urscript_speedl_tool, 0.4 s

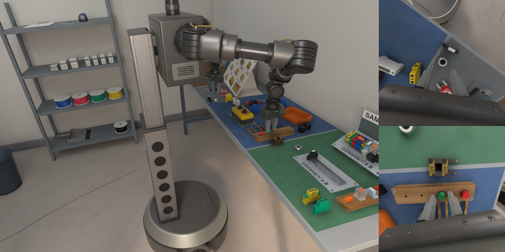R 357 650 1098, 0 100 0, -91 0 -42, 29. L 131 622 1610, 0 100 0, -57 0 82, 41. Base. Camera 698, -4 48 88, 100 8 0

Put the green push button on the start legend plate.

speedl(in_tool([0.000, -0.001, 0.009, 0.00, 0.00, 0.00]), a=5) # right
rq_move(189) # right
speedl(in_tool([0.000, 0.000, 0.000, 0.00, 0.00, 0.00]), a=5) # left
rq_move(161) # left
set_base([0.000, 0.000, 0.000])
